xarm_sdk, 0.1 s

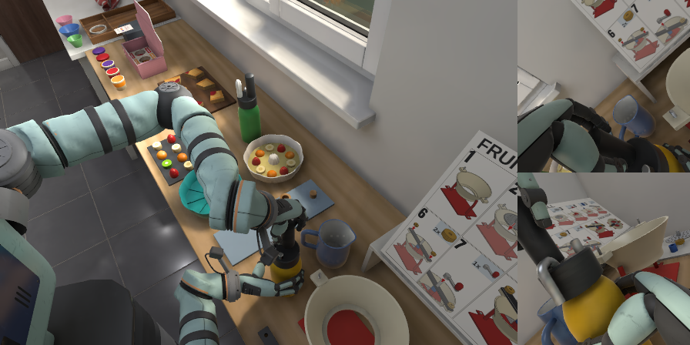R 486 126 896, 79 57 -25, 58 -81 0, 60, tips 13 4 104, 18 76 105, 4 78 105. L 493 133 1020, 0 0 -100, -88 -47 0, 35, tips 13 -15 105, 18 -64 106, 4 -63 106. Base. Camera 407 -190 1594, 8 65 -76, 98 -21 -7
right.set_servo_cartesian([485.7, 126.3, 895.6, -179.7, -75.8, 35.4])
right.set_gripper_position(631)
right.move_thumb(13.2, 4.4, 104.2)
right.move_index(18.5, 76.0, 105.2)
right.move_middle(3.8, 77.5, 105.0)
left.set_servo_cartesian([492.6, 133.0, 1020.4, -179.9, 0.1, -62.0])
left.set_gripper_position(372)
left.move_thumb(12.9, -15.4, 104.8)
left.move_index(18.3, -63.5, 105.7)
left.move_middle(3.7, -63.0, 105.5)
base.move(0.0, 0.0, 0.0)

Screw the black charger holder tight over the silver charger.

right.set_servo_cartesian([485.7, 126.1, 895.9, -179.8, -75.8, 35.5])
right.set_gripper_position(478)
right.move_thumb(16.7, 45.4, 94.2)
right.move_index(16.8, 47.0, 101.2)
right.move_middle(3.7, 62.4, 103.0)
left.set_servo_cartesian([492.5, 132.6, 1020.4, -180.0, 0.2, -62.1])
left.set_gripper_position(262)
left.move_thumb(12.9, -21.4, 104.8)
left.move_index(17.2, -57.5, 105.7)
left.move_middle(3.7, -58.0, 105.5)
base.move(0.1, -0.1, 0.0)
